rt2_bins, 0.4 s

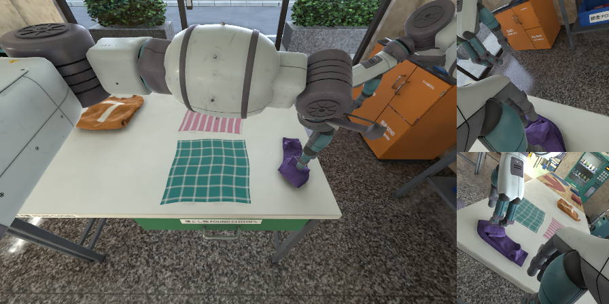R 743 -377 937, 0 1 -100, -3 100 1, 31, tips 21 32 153, 30 83 155, 6 84 154. L 565 -221 896, -11 11 -99, -74 65 15, 45, tips 21 -25 153, 30 -91 155, 6 -90 155. Base. Head 0 48. Camera 245 0 1276, 67 0 -74, 0 -100 0

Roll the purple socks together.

0 128 128 128 128 128 128 189 128 128 128 128 128 128 128 128 128 116 139 127 109 108 137 158 128 128 128 128 128 128 128 128 128 128 128 128 128 128
